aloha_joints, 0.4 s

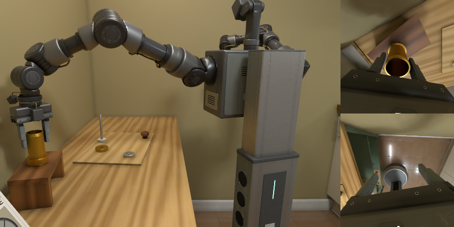R joints 121 13 -123 76 -72 35 150, 607 -180 1081, 0 0 -100, 0 -100 0, 110. L joints 34 124 -98 67 -42 46 89, -36 848 1003, 0 0 -100, 60 -80 0, 60. Torso joints 729. Base. Camera -897 639 1283, 93 -28 -23, -28 -96 0
[0.599, 2.156, -1.706, 1.166, -0.728, 0.800, 1.554, 0.55, 2.110, 0.220, -2.152, 1.329, -1.264, 0.615, 2.620, 1.00, 0.729, 0.000, 0.000, 0.000]

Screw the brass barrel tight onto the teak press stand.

[0.755, 2.134, -1.620, 1.084, -1.028, 0.701, 2.168, 0.55, 2.110, 0.220, -2.152, 1.329, -1.264, 0.615, 2.619, 1.00, 0.729, 0.000, 0.000, 0.000]
